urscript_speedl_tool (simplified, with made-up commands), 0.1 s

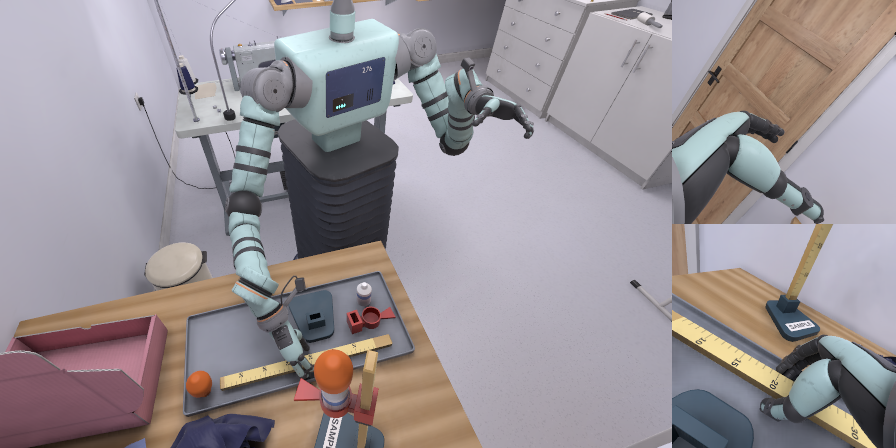R -79 737 323, 34 93 10, 26 1 -97, 33, tips 13 17 104, 18 62 105, 3 62 105. L 326 364 631, -37 4 -93, -93 1 37, 81, tips 13 10 103, 18 -89 104, 3 -89 105. Base. Camera 760, -2 71 70, 100 3 0

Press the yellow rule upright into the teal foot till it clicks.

right: speedl(in_tool([-0.001, 0.003, 0.003, 0.00, 0.00, 0.00]), a=5)
right: rq_move(213)
right: set_thumb([0.000, 0.015, 0.000])
right: set_index([0.000, -0.020, 0.000])
right: set_middle([0.000, -0.025, 0.000])
left: speedl(in_tool([0.000, 0.000, 0.000, 0.00, 0.00, 0.00]), a=5)
left: rq_move(0)
left: set_thumb([0.000, 0.000, 0.000])
left: set_index([0.000, 0.000, 0.000])
left: set_middle([0.000, 0.000, 0.000])
set_base([0.000, 0.000, 0.00])
